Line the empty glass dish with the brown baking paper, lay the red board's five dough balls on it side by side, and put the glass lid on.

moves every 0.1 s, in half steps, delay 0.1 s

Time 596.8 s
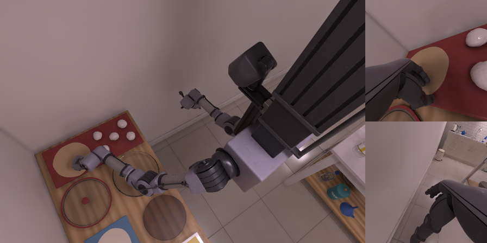C562 R548853473476595521587511549096t515488623i526605624m505606625r484606622l460602603e601787399 L397837356506600498592494462030t515476625i522431625m505431625r489460566l473462560e490774316

L534506484500500500500
L536510482504500512500
L538512480510500526500
L538514480514500534500
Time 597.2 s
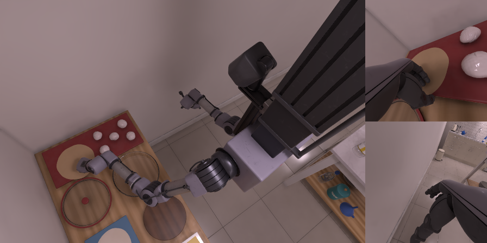C562 R548853473476595521587511549096t515488623i526605624m505606625r484606622l460602603e601787399 L403838353499600500592501462030t515476625i523430625m505431625r489460566l473462560e495780305

L532514484516500534500
L524510490516500534500
L516504494514500532500
L506502502510502520500
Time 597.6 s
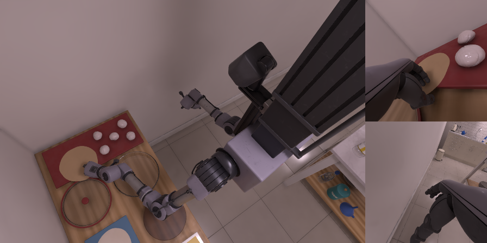C562 R548853473476595521587511549096t515488623i526605624m505606625r484606622l460602603e601787399 L407839350473596511589529463030t515475624i523430625m505430625r489460566l473462560e507786292

L494504506
R498500502 L484504508502500502500
L484504506500498500500
L486506504496500492500t500502500
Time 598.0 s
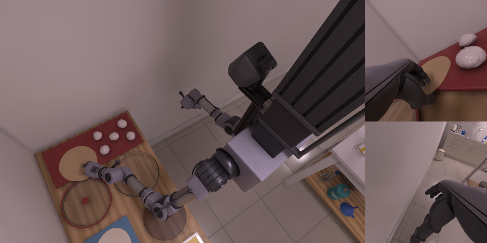C562 R548853473476595521587511549096t515488623i526605624m505606625r484606622l460602603e601787399 L405839351468594514586535464029t515475624i523430625m505430625r489460566l473462560e509786291

L490508504494500486500
L492508504496500490500
L498508500498500496500
L502508498
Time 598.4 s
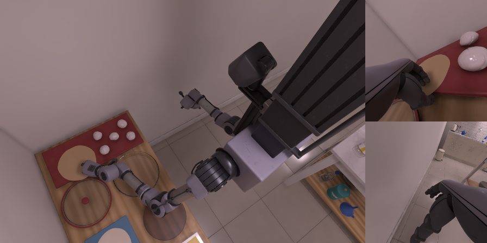C562 R548853473476595521587511549096t515488623i526605624m505606625r484606622l460602603e601787399 L404839352475596511588528463031t515476624i523430625m505430625r489460566l473462560e506785295

Lt500501501
L502506498498498498500t500501501i500501500m500502500
L500504500496498490500t500497500i500504500m500505500
L498502500492500482500t500496500i500504500
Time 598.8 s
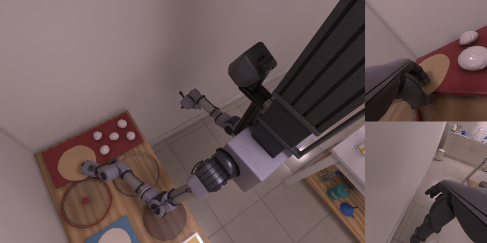C562 R548853473476595521587511549096t515488623i526605624m505606625r484606622l460602603e601787399 L404839352476597510589526463029t515475624i522431625m505431625r489460566l473462560e505785295

L498500500490500478500t500495500i500505500m500505500
L500500500490500476500t500496500i500505500m500505500
L502502500494500484500t500496500m500504500
Lt500496500i500505500m500504500
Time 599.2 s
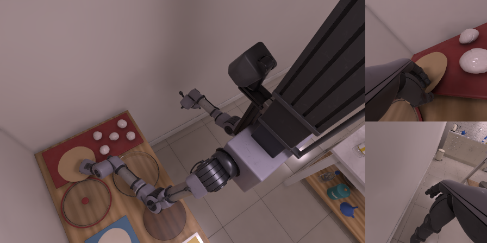C562 R548853473476595521587511549096t515488623i526605624m505606625r484606622l460602603e601787399 L403838352491599504592510461018t515470624i522437625m505437625r489460566l473462560e500782299

Lt500496500i500505500m500504500
Lt500496500i500505500m500504500
L504504498t500496500i499506500m500505500
Lt500496500i499506500m500505500
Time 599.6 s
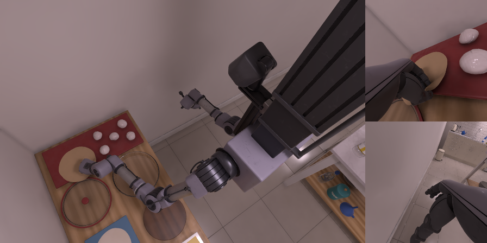C562 R548853473476595521587511549096t515488623i526605624m505606625r484606622l460602603e601787399 L403838352491600504592510461010t515466624i521441626m505442625r489460566l473462560e500782299

Lt500495500i499506500m500505500
L504504498t500495500i499506500m500505500
L504502498t500495500i499507499m500505500
L504500496t500494500i499507498m500505500
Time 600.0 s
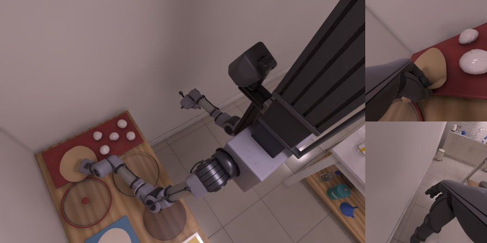C562 R548853473476595521587511549096t515488623i526605624m505606625r484606622l460602603e601787399 L404838352491600504592510461000t515462625i521446626m505447625r489460566l473462560e500782299

L502484498t500492499m500505500
L502464498t501493498m500502499
L506442498t502488496i499507497m500504497r500500498l500500498
L514434494502500502500t502483494i499510496m500507496r500500497
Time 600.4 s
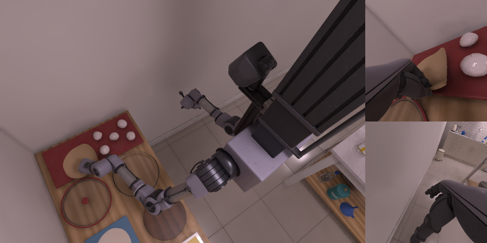C562 R548853473476595521587511549096t515488623i526605624m505606625r484606622l460602603e601787399 L405831352491600504592509461000t514462626i521449626m505449626r489460566l473462559e499781295

L518440492502500504500l500500497
L516454494502500504500r500500497
L508474498r500500497l500500498
L502490500l500500498
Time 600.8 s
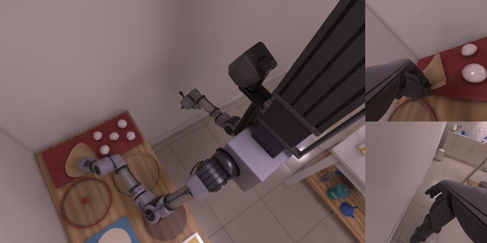C562 R548853473476595521587511549096t515488623i526605624m505606625r484606622l460602603e601787399 L407821350489599505592512462000t514461625i521449626m505450626r489460562l473462557e499779287

Lr500500497l500500498
Ll500500498
Lr500499497l500499498
Lr500499497l500499498
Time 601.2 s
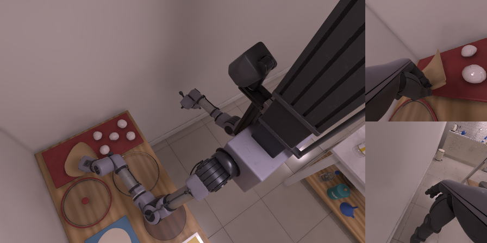C562 R548853473476595521587511549096t515488623i526605624m505606625r484606622l460602603e601787399 L407821350489599505592512462000t514461625i521449626m505450626r489460559l473462554e499779287

L498500500l500499498
L498500498r500499498l500499498
hold
Lr500498499l500499499
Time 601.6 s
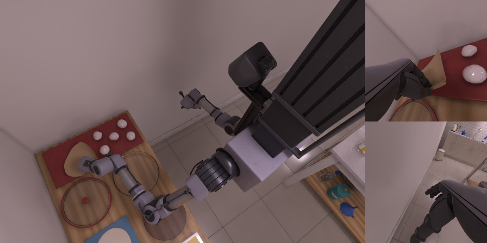C562 R548853473476595521587511549096t515488623i526605624m505606625r484606622l460602603e601787399 L407821350489599505592512462000t514461625i521449626m505450626r488458556l472461552e498778287

Ll500499499
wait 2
L510478500t502485495i499509497m500506497
L520454498500498500500t502486496m500505497
L536430496t502487496i499508497
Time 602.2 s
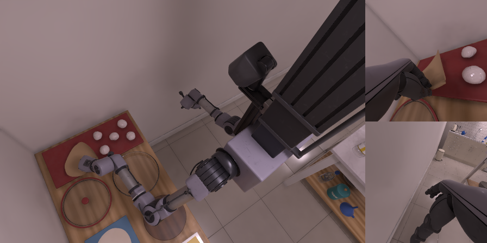C562 R548853473476595521587511549096t515488623i526605624m505606625r484606622l460602603e601787399 L409817350489599505592512462000t514461625i521449626m505450626r488457556l472460551e498778285

L550424494500496500500t502487496m500504498
L572432492500494500500t502488496r500501501l500500501
L590452491498492498500
L606472491500492498500r500501502
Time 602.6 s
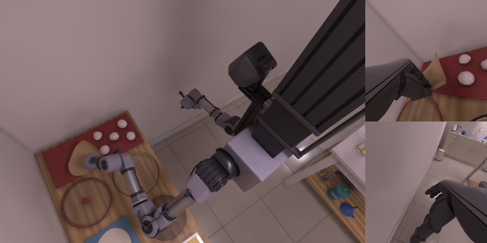C562 R548853473476595521587511549096t515488623i526605624m505606625r484606622l460602603e601787399 L424802348488599504593513466000t514463626i521451625m505450625r488457556l472460551e498769270

L608490491500490498500i500506498l500501501
L608500491500490498500
L610504491500490498500t502488497l500501501
L606510489500492498500r500500501
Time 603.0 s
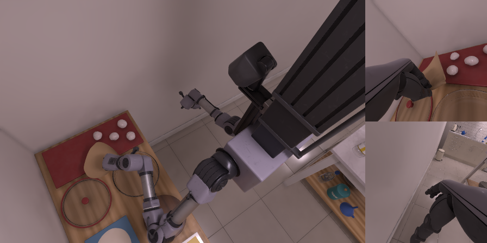C562 R548853473476595521587511549096t515488623i526605624m505606625r484606622l460602603e601787399 L443801347488599504595513472000t514462625i521450625m505451625r488458558l472461552e504770264

L604518489498494496500
L596532489498494496500
L586542489498496496500
L576552487498498494500
